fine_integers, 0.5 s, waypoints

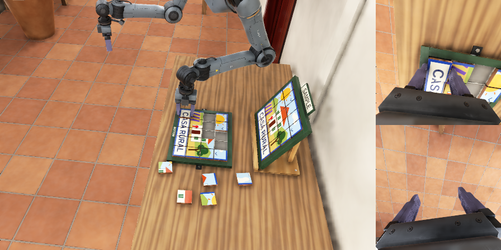R 539 -293 942, 0 0 -100, 0 100 0, 94. L 234 277 878, 0 0 -100, -94 33 0, 54. Base. Camera 519 1326 1873, -19 -68 -71, -97 24 3
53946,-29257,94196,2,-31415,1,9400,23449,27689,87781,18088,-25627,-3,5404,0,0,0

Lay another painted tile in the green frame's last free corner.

53952,-29256,94204,0,-31416,0,9400,23461,27685,87694,18092,-25625,-5,6447,12,3,0
